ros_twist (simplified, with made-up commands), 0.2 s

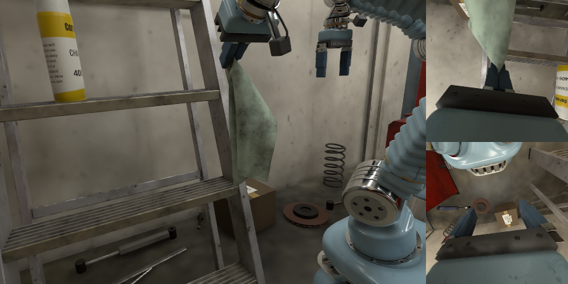R 306 61 779, 0 0 -100, 0 100 0, 94. L 223 484 822, 81 -6 -59, 10 99 2, 6. Camera -249 760 794, 87 -42 -26, -45 -89 -5

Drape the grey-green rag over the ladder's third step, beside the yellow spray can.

right_twist: {linear: {x: 0.000, y: 0.000, z: 0.000}, angular: {x: 0.00, y: 0.00, z: 0.00}}
right_gripper: {position: 0.094}
left_twist: {linear: {x: 0.099, y: 0.197, z: 0.110}, angular: {x: -0.04, y: -0.24, z: 0.16}}
left_gripper: {position: 0.000}
